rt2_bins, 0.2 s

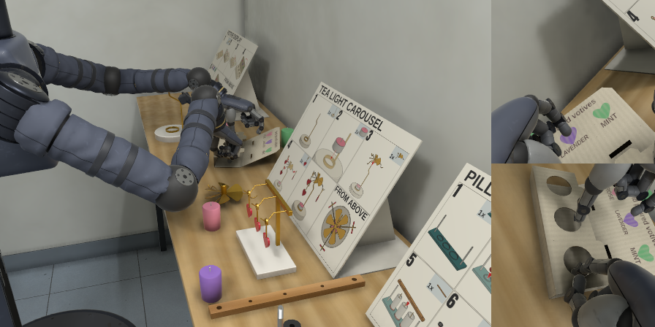R 526 21 802, -24 1 -97, 89 41 -22, 0, tips 32 78 94, 29 110 121, 5 41 64, -10 38 59, -22 37 55. L 652 95 844, 18 -23 -96, -81 52 -27, 48, tips 15 1 126, 15 -80 115, 6 -44 74, -10 -40 66, -22 -39 60. Base. Camera 155 -1129 1355, 34 85 -42, 93 -38 -2

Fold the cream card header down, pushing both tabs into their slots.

0 128 128 128 128 128 128 255 128 128 128 128 128 128 128 128 128 128 128 128 128 128 128 133 125 135 141 144 126 150 128 121 128 128 130 125 128 128 127 128 128 127 128 128 127 128 128 128
